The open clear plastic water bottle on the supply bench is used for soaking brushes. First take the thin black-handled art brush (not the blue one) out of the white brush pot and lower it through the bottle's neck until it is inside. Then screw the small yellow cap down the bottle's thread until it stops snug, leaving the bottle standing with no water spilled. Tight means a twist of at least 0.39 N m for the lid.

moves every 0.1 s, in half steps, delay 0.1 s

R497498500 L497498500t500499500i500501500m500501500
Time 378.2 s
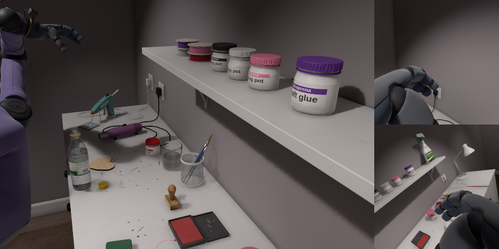C522 R378531403562548563566513426083t517489604i526592607m507592607e322551335 L397545538574567499481520404082t517511604i526408607m507408607e327560570

R499506506502498499500 L503500498499502498500t500489501i500512500m500512500
R505520514503494498500 L511502495496506498500
R514544530505488497500 L526508489492512499500t500485501i500511500m500511500
R522568545508480494500 L543512481486518498500t500487500i500511500m500511500
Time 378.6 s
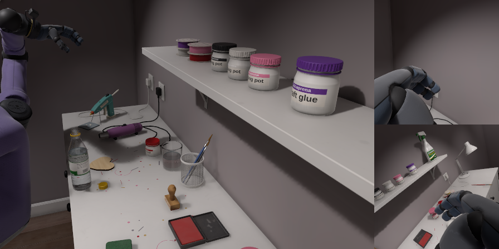C522 R379534406560546565568514428083t517489604i526592607m507592607e323553335 L399545537575566496478518404067t517501605i526418607m507418607e329561571

R528584556510476493500 L554516476483524497500t500487500i500512500m500512500
R530592560511474492500 L557518474482526496500t500489500i500512500m500512500
R530594562511474492500 L559518475482526496500t500495500i500506500m500506500
R530594562511472492500 L559518475482526496500t500497500i500505500m500505500
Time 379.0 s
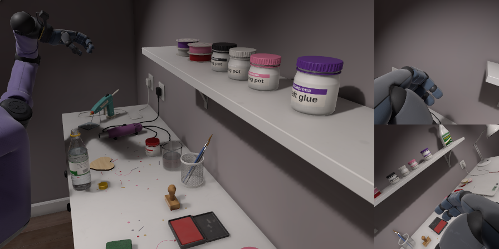C522 R386552418550537578580515442083t517489604i526592607m507592607e331562332 L411549531574563475462507408040t517487606i526431607m507431607e338564575

R530594562511472492500 L560520474482526496500t500498500i500503500m500503500
R528594561511474492500e555576505 L559520473482526496500t500495499i500506499m500503499e537524511
R528594561510474490500e557584511 L560518474482526496500t500501500i500501500m500501500e571544513
R528592561510474490500e557596518 L557516474481526494500t500492499i500507498m500504499
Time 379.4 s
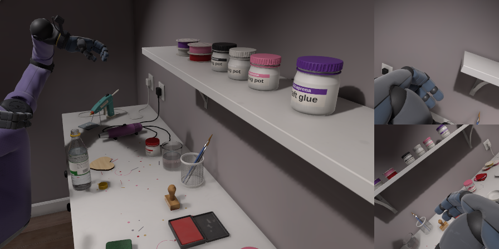C522 R392573432535528589591514460083t517489604i526592607m507592607e343577332 L425554525568556453445497416032t517484605i526436606m507435606e349571579

R532596563511474492500e552608522 L563522475479526495500t500501500i500499500m500499500
R531594561511474492500e543612526 L561520476482524496500i500499500m500499500
R528592561510474490500e533614533 L557516474482524496500
R531592561512474489500 L555516473484524494500
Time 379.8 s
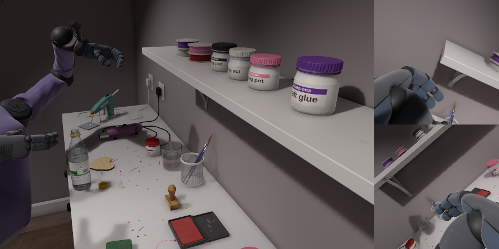C522 R399593446518519597597510480083t517489604i526592607m507592607e354599337 L439558519559546433430488430032t517483605i526436606m507436606e367584581

R531592561513474491500e515632548 L544514479487520495500
R530592560511474492500e503640559 L530510486490512497500
R530590560511474492500e495624565 L514504492494506499500
R529586558511476492500e495588562 L503498498
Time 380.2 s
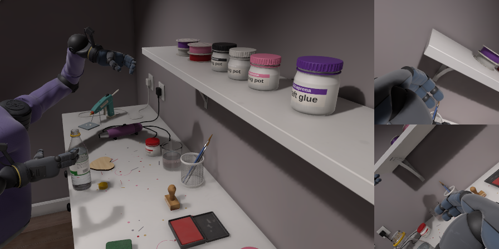C522 R406614459499509600600505500083t517489604i526592607m507592607e358627348 L448561514550538423421484441033t517484605i526435606m507435606e372590581

R524570547510482493500e500552549
R515548531505488494500e504524534
R507524517502492496500e504508517
Re505500507
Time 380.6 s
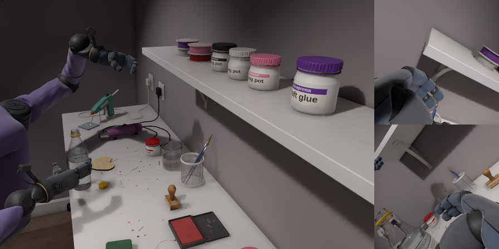C522 R410627468488504599599500512083t517489604i526592607m507592607e357640358 L448561514550538422421484441033t517484605i526435606m507435606e372590581

R499500498
hold
R497496500
hold
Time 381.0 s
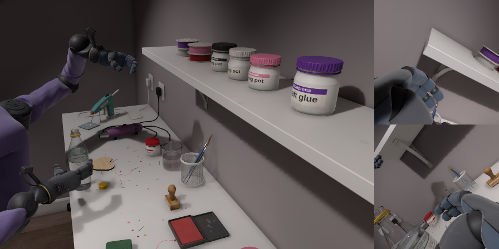C522 R411628469486504599599500514083t517489604i526592607m507592607e358640359 L448561514550538422421484441033t517484605i526435606m507435606e372590581

L496496498
L493494497
hold
L496496498500502500500
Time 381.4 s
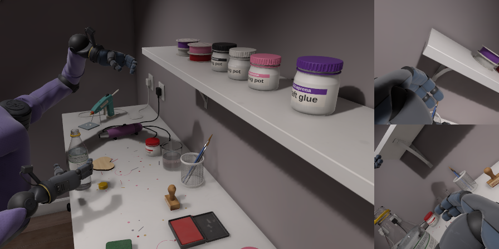C522 R411628469486504599599500514083t517489604i526592607m507592607e358640359 L448561514550538422421484441033t517484605i526435606m507435606e373590581

L496498498
hold
hold
R497496507
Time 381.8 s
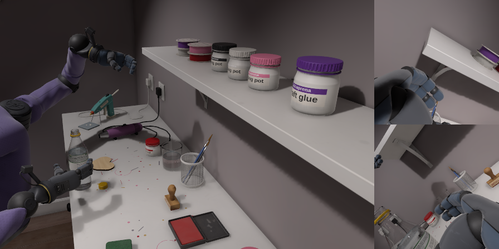C522 R411628469486504599599500514083t517489604i526592607m507592607e358640359 L447561514549538422420484442033t517484605i526435606m507435606e372590581

R497496520
R496496535
R495496548503500500500t500504501i500495500m500495500
R492496555t500511501i500488500m500488500
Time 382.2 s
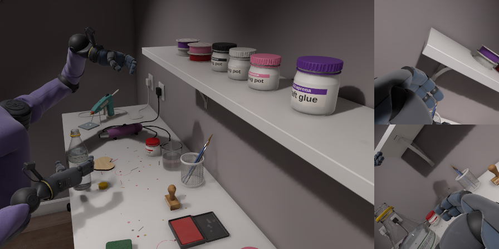C522 R410628475486504599599500514083t517489604i526592607m507592607e359642363 L447561514549538422420484442033t517484605i526435606m507435606e372590581

R489498554i500488500m500488500
R490498549t500513500i500488500m500488500
R491498543t500502500i500499500m500499500
R492498537t500511501i500493500m500496500
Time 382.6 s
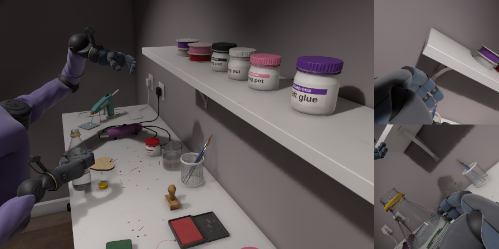C522 R409628486486503599599500514061t517502605i526578607m507578607e359647375 L447561514549538422420484442033t517484605i526435606m507435606e373590581

R492498530t501519500i500487499m500494500
R495498521t501530496i500478497m500488499
R496498512
R495498506i500481497m500489499
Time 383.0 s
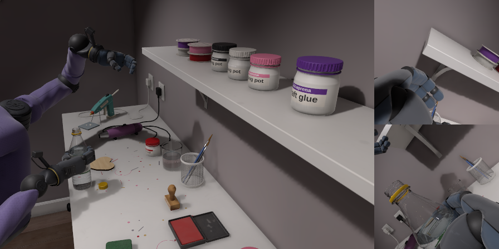C522 R408628492486503599599500514046t517512606i526574606m507574606e359649381 L447561514549538422420484442033t517484605i526435606m507435606e373590581

Rt500512498i500487498m500493499
Rt500505500i500492499m500496500
Rt500506500i500492499m500496500
Rt501516498i500486498m500493500
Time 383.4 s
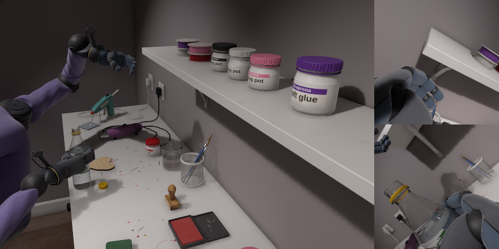C522 R408628492486503599599500514043t517513605i526571606m507571606e359649382 L447561514549538422420484442033t517484605i526435606m507435606e373590581

Rt501523495i500483496m500491499
Rt501524495i500483496
Rt501526494i500480495m500489498
hold
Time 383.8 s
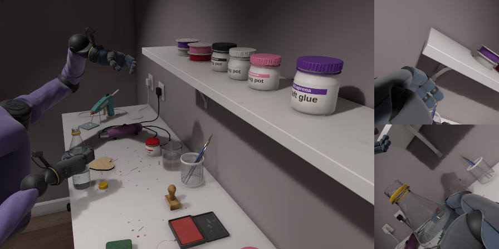C522 R408628492486503599599500514040t517515605i526570606m507570606e359649382 L447561514549538422420484442033t517484605i526435606m507435606e373590581

hold
hold
R499498498
hold
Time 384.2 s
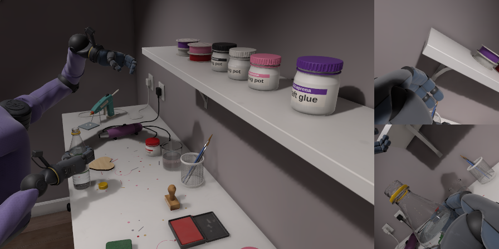C522 R408628492486503599599500514038t517515605i526569606m507569606e359649382 L447561514549538422420484442033t517484605i526435606m507435606e373590581

R498498497
hold
hold
hold
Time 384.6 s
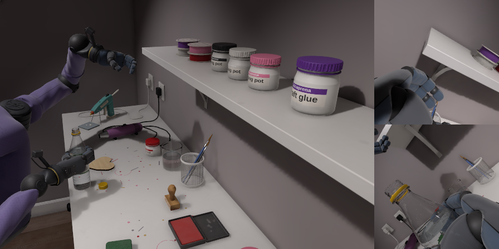C522 R408628492486503599599500514038t517515605i526569606m507569606e359649382 L447561514549538422420484442033t517484605i526435606m507435606e373590581

hold
R499494498
R499490496
R503484490500502500500e506488491
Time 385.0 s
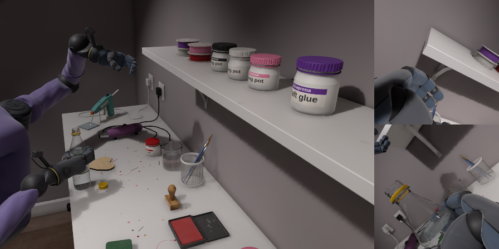C522 R408628492486503599599500514038t517515605i526569606m507569606e360649382 L447561514549538422420484442033t517484605i526435606m507435606e373590581

R507476483502504499500e506486488
R514476468500508497500e507480475
R524480454499512498500e506482467 L498498497
R533484440500514500500 L508508494500494500500
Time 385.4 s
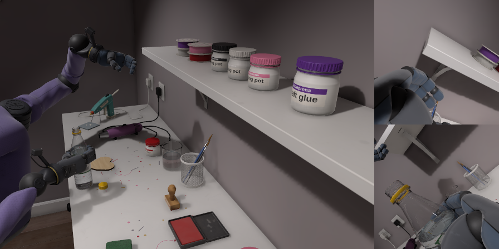C522 R412625487491503600600500509038t516515605i526569606m507569606e360646379 L447561514549538422420484442033t517484605i526435606m507435606e372590581

R539490433500516500500 L520524491500488500500
R542494428500518500500 L539546482502482499500
R541496427500518500500 L554562476502476499500
R543496425500518500500t504524494 L565572474502470499500
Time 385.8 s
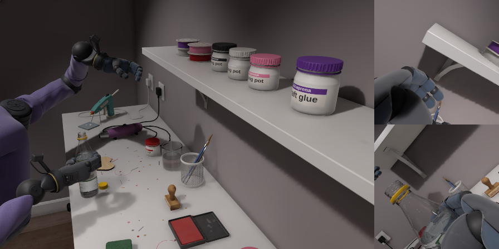C522 R421623472503503600600500497038t516515605i526569606m507569606e359646371 L454569512557538427427484434033t517484605i526435606m507435606e376591580

R544496427500518500500 L569576473500468497500
R544496427499520498500 L569578473500468497500
R542496428499520498500 L568576471502468499500
R541498429500518500500 L568570471503464498500e585570423
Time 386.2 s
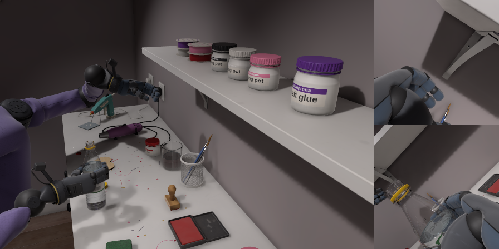C522 R431624456517503598598500483038t516515605i526569606m507569606e356646364 L470585507573537442444485419033t517484605i526435606m507435606e394603572

R539498433500516500500 L572562471502458496500e579562412
R531500444500512500500 L576552468502448496500e582554388
R525502455500510500500 L574542467502442496500e579542370
R515508470 L572534466502440496500e568526368
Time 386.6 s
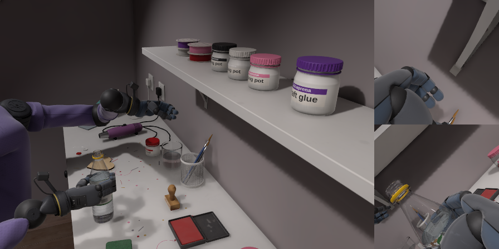C522 R439624444527503596596500473038t516515605i526569606m507569606e354646360 L485597502586537465468486406033t517484605i526435606m507435606e411616553

R507510483e494508499 L567530470502442496500e553510371
R503506490e495506503 L559522473502450496500
R498504497e498502501 L548518478502458496500
R496502498e500498497 L543516481502462496500e517500392
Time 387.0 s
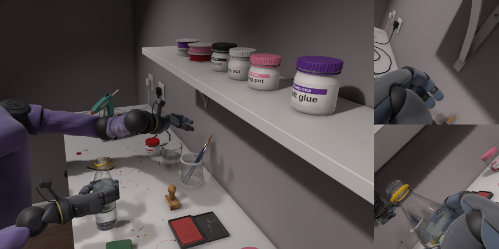C522 R442627439529503596596500471038t516515605i526569606m507569606e352647359 L502605495594534507512488402033t517484605i526435606m507435606e423619526

R499504498e500498497 L542518483500466497500e510500387
Re502496499 L536516484502470499500e503490394
R496498501 L526510489502476499500e498480411
L511506495
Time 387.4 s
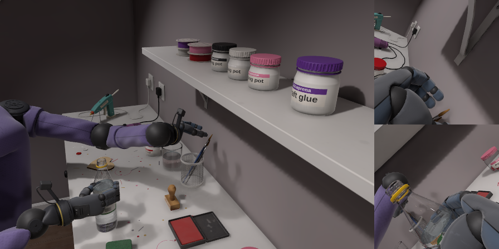C522 R443628439529503596596500471038t517515605i526569606m507569606e352648359 L510609492589533530536488407033t517484605i526435606m507435606e426617504

R497498500
hold
hold
R497498500
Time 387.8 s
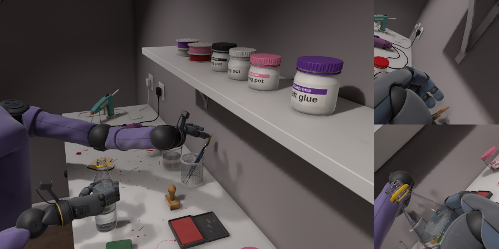C522 R442628439529503596596500471038t517515605i526569606m507569606e352648359 L512610492589532533538488408033t517484605i526435606m507435606e426616499

hold
hold
L497496502
hold
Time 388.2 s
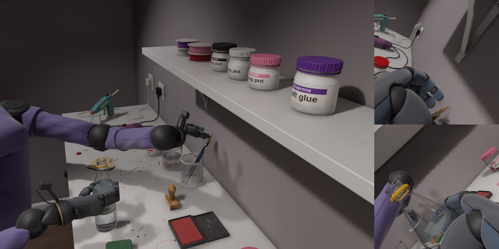C522 R442628439529503596596500471038t517515605i526569606m507569606e352647359 L512610492589533533538488408033t517484605i526435606m507435606e426616499

L496496501
hold
Lt500498500i500502500m500502500
L502498503500498500500t500496500i500505500m500505500
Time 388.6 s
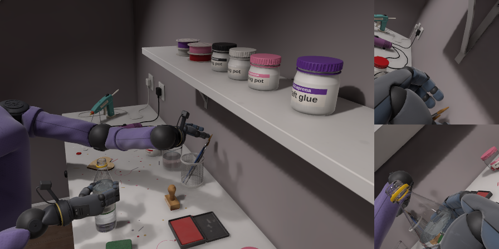C522 R442628439529503596596500471038t517515605i526569606m507569606e352647359 L512610492589533533538488408033t517484605i526435606m507435606e426616499

L509500506
L516502506498498501500t500496500i500505500m500505500
L523504508
L526504509t500497500
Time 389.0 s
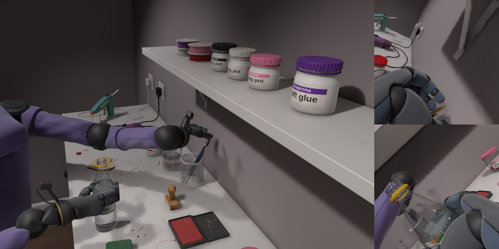C522 R442628439529503596596500471038t517515605i526569606m507569606e352647359 L514610493588533534539488409025t517481605i526440606m507440606e426614497

L525506511t500497500i500503500m500501500
L519504509t500501500i500501500
L510500507t500496499i500503499m500502499
L500498510t500499500i500499500m500499500
